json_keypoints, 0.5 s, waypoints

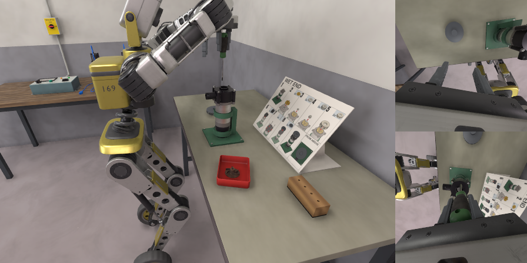R 395 82 424, 1 0 -100, 94 35 1, 32. L 360 302 367, 0 0 -100, -31 -95 0, 58. Base. Camera 118 -868 565, 14 86 -49, 98 -17 -2
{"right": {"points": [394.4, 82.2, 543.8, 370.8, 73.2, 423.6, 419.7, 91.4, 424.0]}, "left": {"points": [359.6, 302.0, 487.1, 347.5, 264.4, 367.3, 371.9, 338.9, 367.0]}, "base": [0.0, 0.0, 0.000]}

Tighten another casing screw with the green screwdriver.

{"right": {"points": [358.1, 82.1, 544.9, 350.2, 62.6, 424.9, 367.5, 101.6, 424.9]}, "left": {"points": [359.5, 301.7, 487.2, 347.4, 264.1, 367.3, 371.8, 338.6, 367.1]}}
